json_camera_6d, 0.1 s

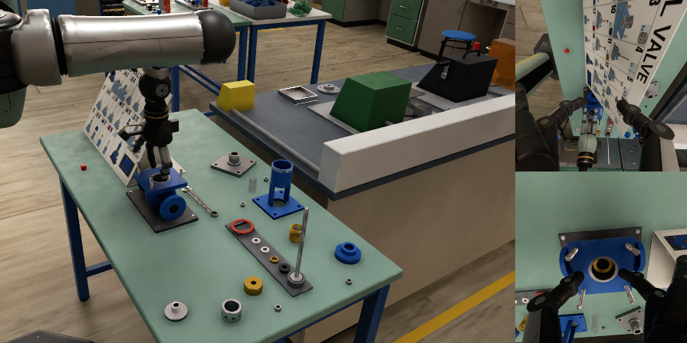R -261 -8 1270, -7 85 52, -55 -47 69, 51, tips 0 -35 145, 23 102 129, 0 34 147, -23 103 129. L -394 -304 1414, 8 95 31, 83 -23 51, 47, tips 0 33 145, 23 -103 129, 0 -32 147, -23 -103 129. Base. Camera 778, 7 -86 -50
{"right": {"position": [-0.261, -0.008, 1.270], "rotation": [-0.832, 0.238, -0.502, -0.550, -0.474, 0.688], "gripper": 0.051, "thumb": [0.000, -0.035, 0.145], "index": [0.023, 0.102, 0.129], "middle": [0.000, 0.034, 0.147], "ring": [-0.023, 0.103, 0.129]}, "left": {"position": [-0.394, -0.304, 1.414], "rotation": [-0.558, -0.216, 0.801, 0.826, -0.235, 0.512], "gripper": 0.047, "thumb": [0.000, 0.033, 0.145], "index": [0.023, -0.103, 0.129], "middle": [0.000, -0.032, 0.147], "ring": [-0.023, -0.103, 0.129]}, "base": [0.000, 0.000, 0.000]}

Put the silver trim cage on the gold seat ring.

{"right": {"position": [-0.260, -0.011, 1.275], "rotation": [-0.832, 0.238, -0.501, -0.550, -0.474, 0.688], "gripper": 0.052, "thumb": [0.000, -0.036, 0.145], "index": [0.023, 0.102, 0.129], "middle": [0.000, 0.033, 0.147], "ring": [-0.023, 0.103, 0.129]}, "left": {"position": [-0.394, -0.304, 1.414], "rotation": [-0.558, -0.216, 0.801, 0.826, -0.235, 0.512], "gripper": 0.048, "thumb": [0.000, 0.033, 0.145], "index": [0.023, -0.102, 0.129], "middle": [0.000, -0.032, 0.146], "ring": [-0.023, -0.102, 0.129]}, "base": [0.000, 0.000, 0.000]}
